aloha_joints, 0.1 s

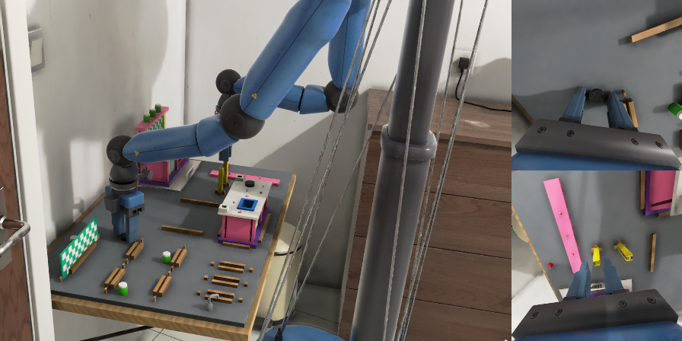R joints 3 -10 106 0 -96 -3, 374 -229 874, 0 0 -100, 0 100 0, 26. L joints -8 22 50 0 -72 68, 537 155 787, -1 0 -100, -87 49 0, 41. Torso joints 801. Base. Camera 36 1354 1536, 14 -91 -40, -98 -18 7
[-0.132, 0.390, 0.866, 0.001, -1.261, 1.185, 0.43, 0.046, -0.171, 1.845, 0.000, -1.675, -0.047, 0.28, 0.801, 0.000, 0.000, 0.000]

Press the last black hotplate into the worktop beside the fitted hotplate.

[-0.131, 0.392, 0.860, 0.002, -1.259, 1.185, 0.01, 0.046, -0.171, 1.844, 0.000, -1.675, -0.047, 0.28, 0.801, 0.000, 0.000, 0.000]
